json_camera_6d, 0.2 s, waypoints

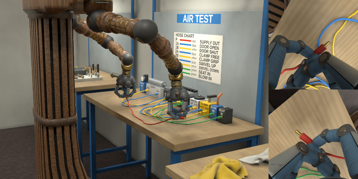R 243 165 1939, 8 100 3, -63 2 78, 0, tips 0 35 115, 12 0 157, 0 -7 140, -11 0 157. L -65 60 2505, -6 93 37, -32 -37 87, 0, tips 0 -34 115, 11 -1 157, 0 7 139, -12 -1 157. Base. Camera 628, 0 -98 -20
{"right": {"position": [0.243, 0.165, 1.939], "rotation": [-0.775, 0.084, -0.627, -0.627, 0.025, 0.778], "gripper": 0.000, "thumb": [0.000, 0.035, 0.115], "index": [0.012, 0.000, 0.157], "middle": [0.000, -0.007, 0.140], "ring": [-0.011, 0.000, 0.157]}, "left": {"position": [-0.065, 0.060, 2.505], "rotation": [-0.945, 0.062, -0.321, -0.321, -0.367, 0.873], "gripper": 0.000, "thumb": [0.000, -0.034, 0.115], "index": [0.011, -0.001, 0.157], "middle": [0.000, 0.007, 0.139], "ring": [-0.012, -0.001, 0.157]}, "base": [0.000, 0.000, 0.000]}

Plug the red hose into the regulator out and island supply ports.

{"right": {"position": [0.256, 0.140, 1.980], "rotation": [-0.716, 0.085, -0.693, -0.692, 0.037, 0.721], "gripper": 0.000, "thumb": [0.000, 0.034, 0.121], "index": [0.004, 0.000, 0.152], "middle": [0.000, -0.013, 0.131], "ring": [-0.004, 0.000, 0.152]}, "left": {"position": [-0.048, 0.039, 2.528], "rotation": [-0.972, 0.045, -0.231, -0.230, -0.379, 0.896], "gripper": 0.000, "thumb": [0.000, -0.034, 0.119], "index": [0.004, -0.001, 0.151], "middle": [0.000, 0.013, 0.131], "ring": [-0.004, -0.001, 0.151]}, "base": [0.000, 0.000, 0.000]}
